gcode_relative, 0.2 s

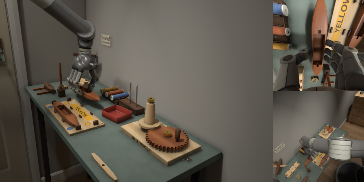R 648 -31 71, -7 3 -100, -93 35 8, 39, tips 0 -33 175, 30 29 178, 0 30 178, -30 30 178. Camera -192 -753 454, 84 43 -34, 46 -89 3

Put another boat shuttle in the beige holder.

G91 G1 X-41.9 Y-28.8 Z3.3 A0.7 B2.6 C-2.2 S24.4
